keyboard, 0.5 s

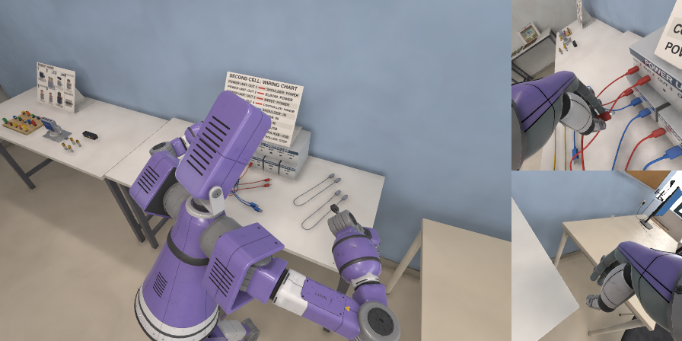R 344 921 561, 1 100 9, 100 -2 8, 25, tips 15 27 124, 24 67 125, 7 66 125, -10 41 66. L -251 948 1168, 4 99 11, 89 1 -45, 8, tips 15 -35 125, 24 -58 126, 6 -59 126, -10 -43 56. Base. Camera 1113, -2 69 72, 100 3 0

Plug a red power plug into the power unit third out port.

L> r1 x8 middle 0 -1 0 ring 0 0 1 B 39 18 0.5
